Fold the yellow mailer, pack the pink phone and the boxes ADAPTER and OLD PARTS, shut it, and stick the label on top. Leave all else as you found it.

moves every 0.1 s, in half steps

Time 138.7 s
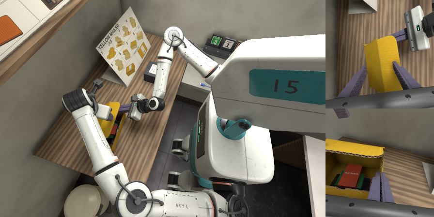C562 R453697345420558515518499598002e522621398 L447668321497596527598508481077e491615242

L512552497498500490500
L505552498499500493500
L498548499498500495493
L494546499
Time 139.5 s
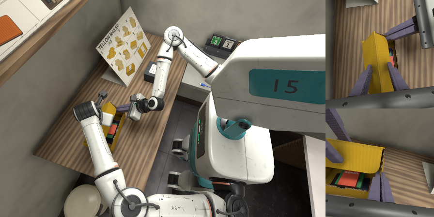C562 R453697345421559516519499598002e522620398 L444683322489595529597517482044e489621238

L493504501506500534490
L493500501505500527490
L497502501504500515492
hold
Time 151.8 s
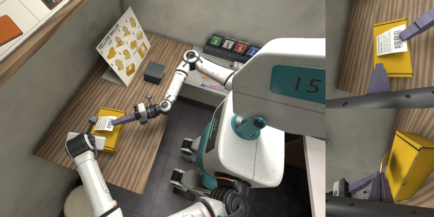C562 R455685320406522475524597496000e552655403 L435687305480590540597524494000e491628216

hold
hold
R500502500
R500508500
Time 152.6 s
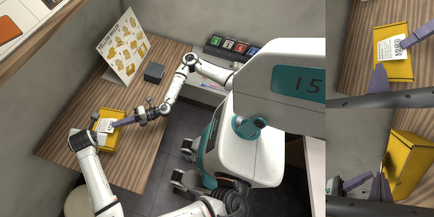C562 R454690320406522475523597496000e552658402 L436687308481590540597524494000e490628219

R500536500 L511518562500502500500
R500526500 L511530558
R500520500 L509542548
R500510500 L505544531
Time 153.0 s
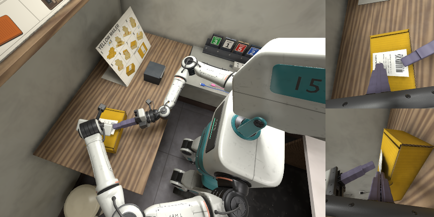C562 R454697320406522475524597496000e552663401 L438695322481590540597524493000e488631229

L501534516
L500524504e498506504
L502516501
hold
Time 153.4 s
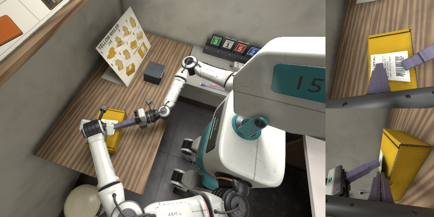C562 R454697320406522475524597496000e553663400 L438699323481589540597524493000e487632230

hold
L500510500
hold
R500498500500500500513
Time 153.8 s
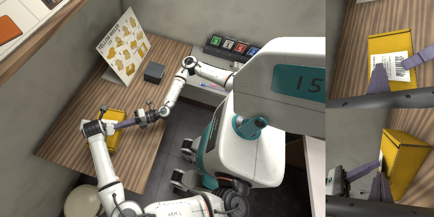C562 R454697320406522475524597496000e553663400 L438699323481589540597524493000e487632230

hold
hold
hold
hold
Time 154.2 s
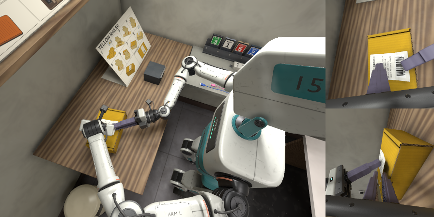C562 R455696320406522475524597496014e553663400 L438699323481590540597524493000e487633230

hold
R502502501 L500506500
R512500499
R522494499
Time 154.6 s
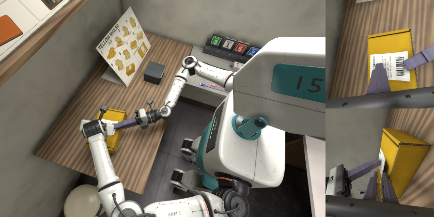C562 R457696319406522475524597496014e553663401 L438699323481590540597524493000e487633230

R537486511
R545480527
R535476547e540474547
R519476564499500497500e545464550 L500504500
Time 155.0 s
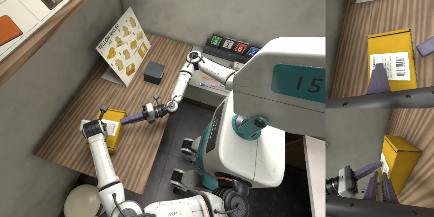C562 R465691327406522475524597496014e559660408 L438699323481590540597524493000e487633230

R506478573497500492500e546452548 L503492499
R499480574498500486537e544444543 L510480498
R495478573497500483500e544438538 L529474496
R495476573497500483500 L546480491
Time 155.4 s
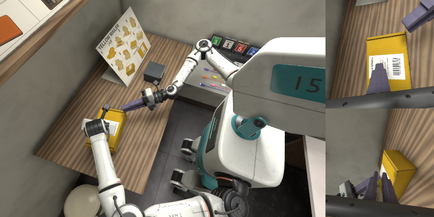C562 R464686343408531475534594494014e569649417 L442695322481590540597524493000e488631228

R495478573497500483500 L556494488
R495480573498500481500 L555504490
R494480574498500481500 L538516493
R496480571497500483500 L517522497
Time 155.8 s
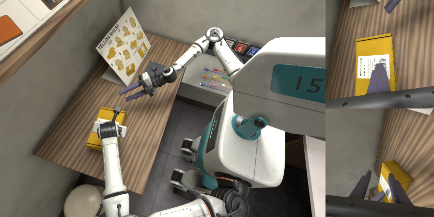C562 R463682359413543474546588492051e577634422 L452697320480590540597524493000e489629222

R496484556497500488500 L504526500
R498488539498500490500 L501526498e499504502
R497494521 L500516500
hold
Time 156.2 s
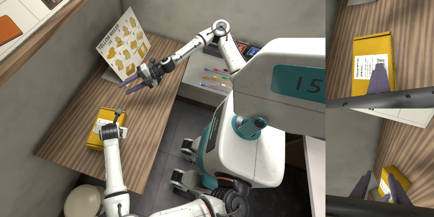C562 R463679367416547473551586491051e580623421 L452700320480589540597524493000e489630222

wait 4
R500502500
hold
hold
hold
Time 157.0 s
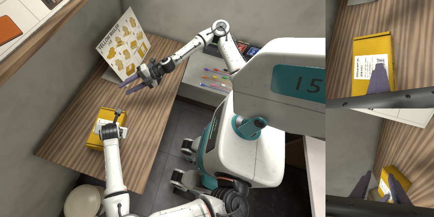C562 R463680366416547473551586491051e580623421 L452700320481589540597524493000e489630222

L502484496
L501456489500500500540
R500500500 L496432465500500500540
L495426438500500500540
